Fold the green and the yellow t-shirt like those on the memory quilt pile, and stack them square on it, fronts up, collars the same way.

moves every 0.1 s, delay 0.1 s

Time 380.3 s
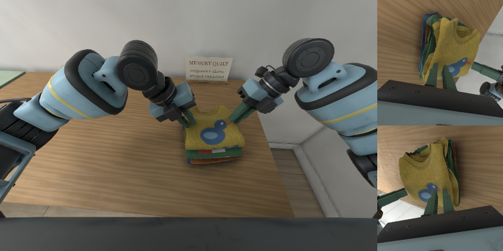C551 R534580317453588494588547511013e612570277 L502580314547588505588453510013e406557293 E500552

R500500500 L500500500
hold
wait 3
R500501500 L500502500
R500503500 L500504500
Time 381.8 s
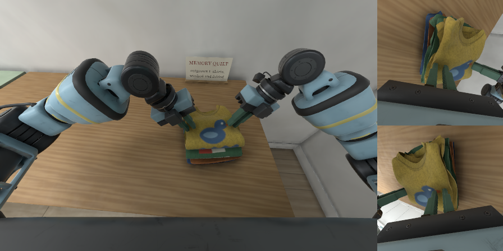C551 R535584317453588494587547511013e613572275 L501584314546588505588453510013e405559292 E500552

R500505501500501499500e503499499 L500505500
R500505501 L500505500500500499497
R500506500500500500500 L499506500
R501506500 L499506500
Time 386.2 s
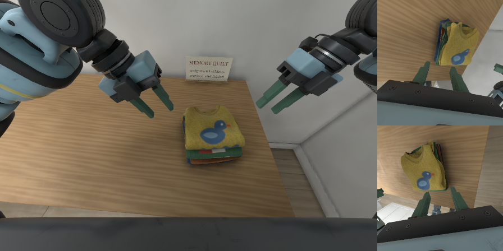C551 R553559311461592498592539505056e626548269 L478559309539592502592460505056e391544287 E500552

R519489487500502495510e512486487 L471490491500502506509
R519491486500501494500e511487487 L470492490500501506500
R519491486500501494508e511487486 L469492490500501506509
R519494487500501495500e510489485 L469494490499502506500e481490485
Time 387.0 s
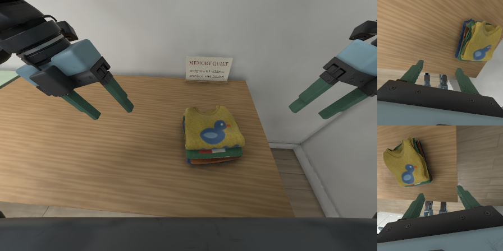C551 R568553300475597500597525501079e634539259 L455553301525597500597475501080e377536276 E500552

R502500500 L498500500
hold
R500500500
hold
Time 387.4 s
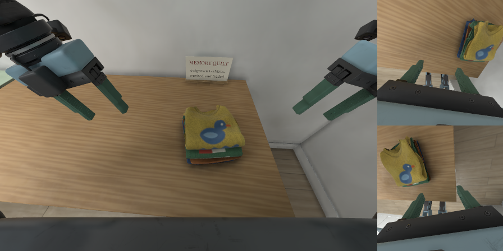C551 R569553299476597500597524501079e634539258 L454553301525597500597475501080e377536275 E500552

hold
hold
hold
hold
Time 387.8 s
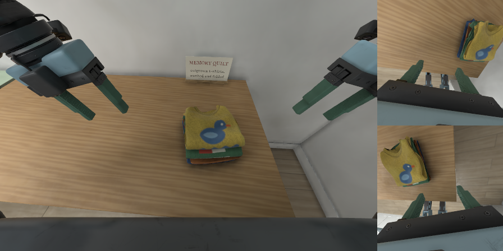C551 R569553299476597500597524501079e634539258 L454553301525597500597475501080e377536275 E500552

hold
hold
hold
hold
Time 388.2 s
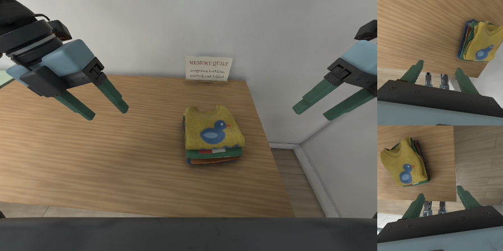C551 R569553299476597500597524501079e634539258 L454553301525597500597475501080e377536275 E500552

done
